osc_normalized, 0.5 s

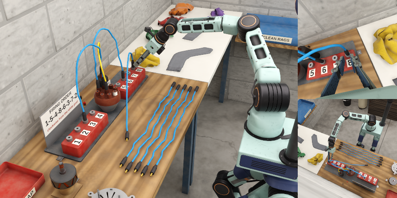R 695 -308 106, 62 2 -78, -2 -100 -4, 23. Base. Camera 52 1094 924, 32 -76 -56, -93 -38 -2

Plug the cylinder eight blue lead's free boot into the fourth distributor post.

[-0.275, 0.364, 0.056, 0.254, 0.332, -0.256, 0.61, 0.000, 0.000, 0.000]
